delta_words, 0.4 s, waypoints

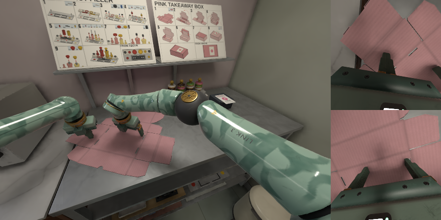R -173 426 410, 7 97 25, 96 1 -29, 100. L -378 427 382, -6 98 20, 95 0 32, 0. Base. Head -18 35. Camera 444, 0 57 82, 100 0 0

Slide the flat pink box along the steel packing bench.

R right 6 down 6 near 4 ccw 3 open 1 L right 9 down 7 near 15 tipaway 0 B500500500
